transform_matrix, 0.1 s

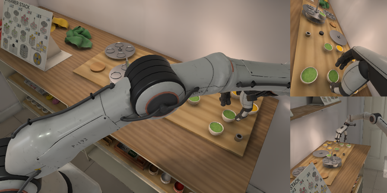R 690 -343 924, 1 0 -100, 64 77 0, 61, tips 22 25 177, 34 107 178, 9 108 178, -14 57 94, -31 56 84. Base. Camera 55 -348 1514, 60 39 -70, 55 -83 1
matrix: -0.771 0.637 0.005 0.690 0.637 0.771 -0.002 -0.343 -0.006 0.002 -1.000 0.924; gripper: 0.061; thumb: 0.022 0.025 0.177; index: 0.034 0.107 0.178; middle: 0.009 0.108 0.178; ring: -0.014 0.057 0.094; little: -0.031 0.056 0.084
base: 0.000 0.000 0.000

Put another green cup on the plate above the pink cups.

matrix: -0.771 0.637 0.005 0.690 0.637 0.771 -0.002 -0.343 -0.005 0.002 -1.000 0.919; thumb: 0.021 0.025 0.177; little: -0.030 0.056 0.084
